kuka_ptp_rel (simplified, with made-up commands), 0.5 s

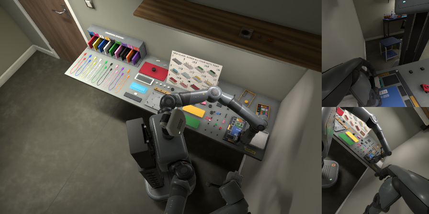R joints 95 141 -62 125 -44 91 144, 276 -317 1179, -4 -24 -97, 65 73 -21, 96, tips 17 -13 122, 29 106 123, 6 107 125, -18 107 121. L joints 86 24 -87 59 134 -87 -67, 516 0 828, -32 29 -90, 52 85 9, 15, tips 16 -24 108, 26 -67 110, 6 -45 64, -14 -43 57. Torso joints 578. Base. Camera 14 -427 2304, 2 48 -88, 98 -19 -8

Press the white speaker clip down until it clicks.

L: GRIP(21.1)
L: SET_thumb({thumb_x 0.3, thumb_y 4.4, thumb_z -0.1})
L: SET_index({index_x 0.1, index_y -3.6, index_z 0.1})
